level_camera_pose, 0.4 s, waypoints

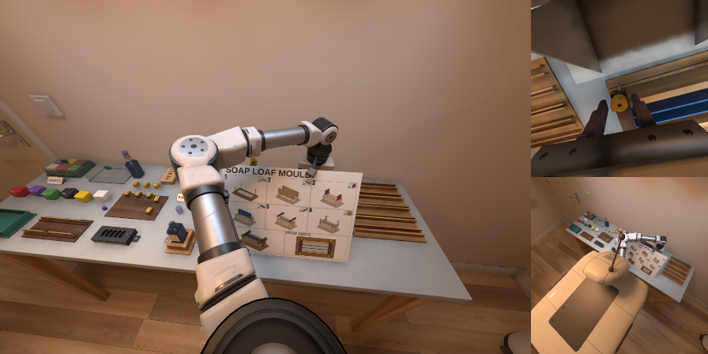R 168 496 486, 0 100 0, -99 0 15, 42. Base. Camera 1487, 0 68 73, 100 0 0
R542624372500600500401500515042 B500500500

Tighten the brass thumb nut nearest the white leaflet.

R542624372500600500401500515000
